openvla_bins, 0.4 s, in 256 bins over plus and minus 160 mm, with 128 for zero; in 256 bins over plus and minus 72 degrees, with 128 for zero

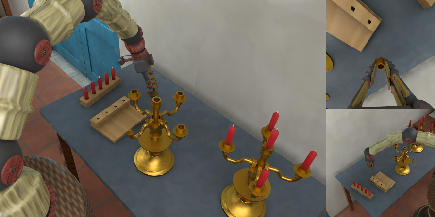R -51 -90 1325, 25 69 68, 1 -70 72, 26. Base. Camera 1700, 4 -72 -70

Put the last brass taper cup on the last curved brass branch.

124 129 54 128 128 128 0 128 128 128
